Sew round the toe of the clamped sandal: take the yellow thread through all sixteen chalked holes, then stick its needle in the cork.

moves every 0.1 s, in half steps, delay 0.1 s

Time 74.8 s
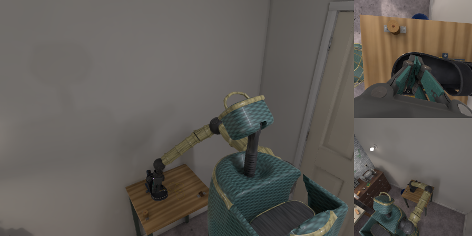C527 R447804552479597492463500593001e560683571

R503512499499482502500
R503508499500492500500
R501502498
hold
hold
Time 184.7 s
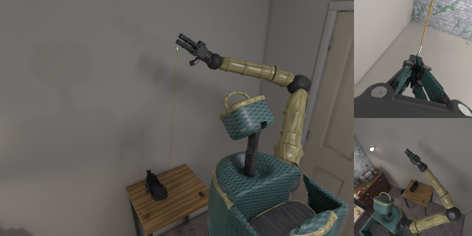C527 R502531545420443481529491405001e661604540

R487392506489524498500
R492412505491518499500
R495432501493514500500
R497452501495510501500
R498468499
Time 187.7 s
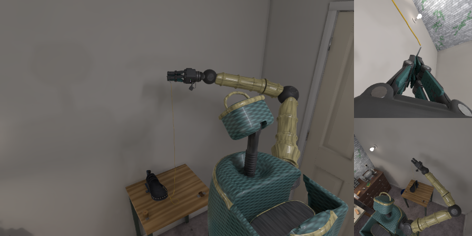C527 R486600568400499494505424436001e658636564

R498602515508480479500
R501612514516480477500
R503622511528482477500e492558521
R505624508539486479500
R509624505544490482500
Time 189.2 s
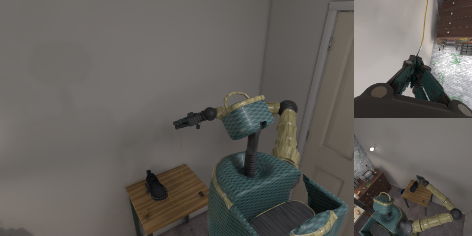C527 R492685573407536509488494401001e665656568

R491586495510514492500
R485606491505516484500
R476624485498520476500
R466632482490522466500e409528534
R463632480485522458500e396504533
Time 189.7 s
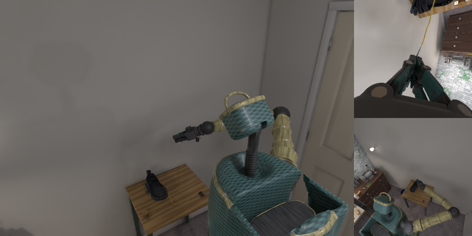C527 R488711571415548523474499404001e652671576

R466630479481522451500e382488529
R469628481477520449500e370480522
R473624483475520449500e367482515
R476620485475518449500e370496510
R478620482475516449500
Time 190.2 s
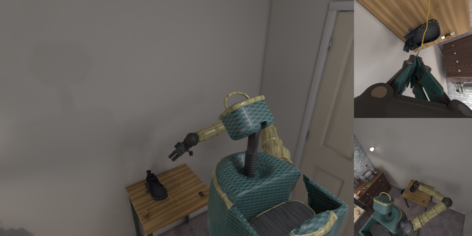C527 R480746566449583522455496411001e619669581

R479622480473516451500
R482626480472516450500
R480626479472514453500e377564491
R471624475473514456500e377580484
R459612475479512461500e379580476
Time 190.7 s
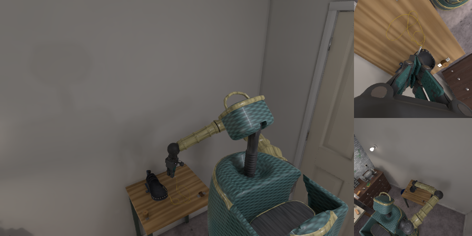C527 R475780561494600502442498419001e586682579

R445586476487506476500
R437560480496502491500
R444548485
R459544491
R478542498501500503500
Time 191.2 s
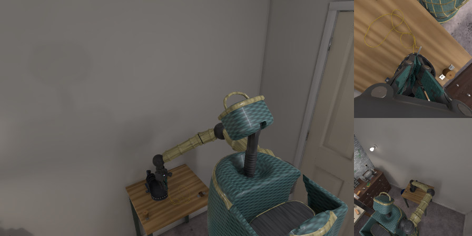C527 R459801555510599494438501422001e564696572

R493538500
R500524500
R501512498
R500504500
hold
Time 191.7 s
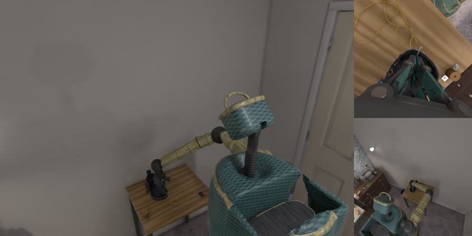C527 R459807555509599494438500422001e563700571

hold
hold
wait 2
R499504497
R499508497
R501510498
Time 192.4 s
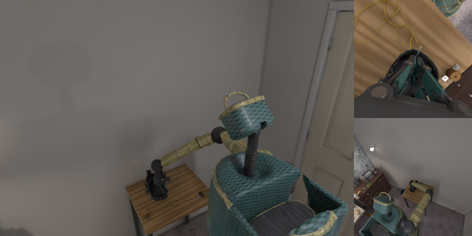C527 R458807555509599494438500422001e562700571

R502508501
hold
R500502500500502500510
R500502500500500500506
hold
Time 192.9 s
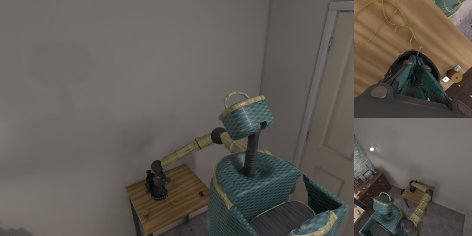C527 R459809555509599493437500422008e562701571

hold
R500498500
R500490500498500496500
R501480498495500492500
R503466495488500486500
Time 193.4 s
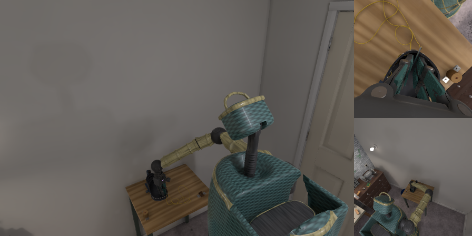C527 R459807555511599492438501422012e561700571

R508458491483500478500
R514464488479500473500
R519478484477500472500
R520488482476500469500
R523490481476500469500
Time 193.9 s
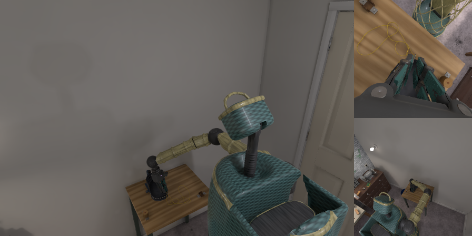C527 R463799551536589472438500422012e555702568

R523494481476500469500
R522498483479500473500
R514500488484500481500
R508502491491500488500
R506502494495500492500
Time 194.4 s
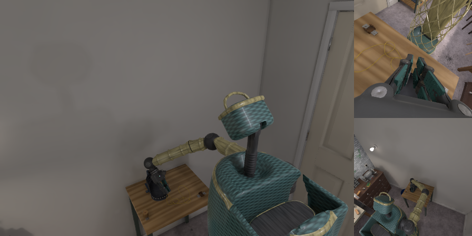C527 R467798548551576460438500422012e549708563

hold
hold
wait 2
R501504498498500499500
R505506496498500496500
R507508497496500495500
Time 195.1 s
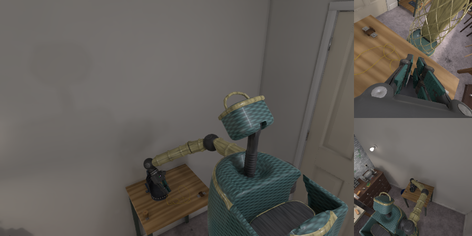C527 R468799547553574458438500422012e548709563

R504506498496500495500
R502504497
hold
R502500501500500500488
hold
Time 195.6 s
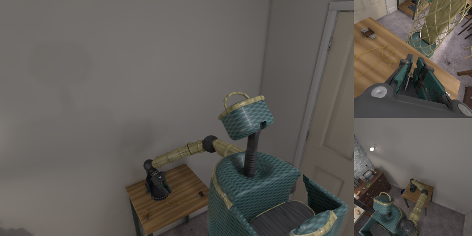C527 R469800547554572457438500422012e547710562

R500500500
hold
hold
hold
hold
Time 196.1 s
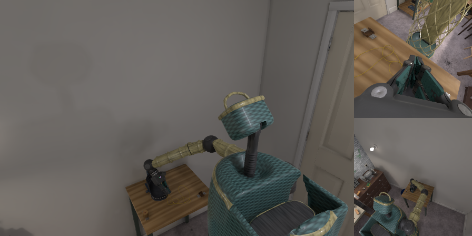C527 R469800547554572457438500422001e548710562

hold
hold
hold
R502496497502500504500
R507494492508500507500
